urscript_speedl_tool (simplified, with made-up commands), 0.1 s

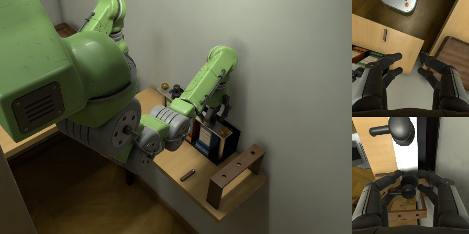R 170 930 928, 0 100 0, 77 0 64, 32, tips 20 -25 146, 18 23 146, -18 24 146, -18 -24 146. L -171 861 1075, 0 100 0, -88 0 48, 36, tips 19 26 146, 18 -25 147, -18 -25 147, -18 25 146. Base. Camera 1089, 3 71 71, 100 -5 0

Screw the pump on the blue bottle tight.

right: speedl(in_tool([0.000, 0.000, 0.000, 0.00, 0.00, 0.00]), a=5)
right: rq_move(150)
right: set_thumb([0.004, 0.032, -0.002])
right: set_index([0.000, -0.026, -0.005])
right: set_middle([0.000, -0.021, -0.006])
right: set_ring([0.000, 0.027, -0.001])
left: speedl(in_tool([0.000, 0.000, 0.000, 0.00, 0.00, 0.00]), a=5)
left: rq_move(183)
left: set_thumb([0.000, 0.000, 0.000])
left: set_index([0.000, 0.000, 0.000])
left: set_middle([0.000, 0.000, 0.000])
left: set_ring([0.000, 0.000, 0.000])
set_base([0.000, 0.000, 0.00])
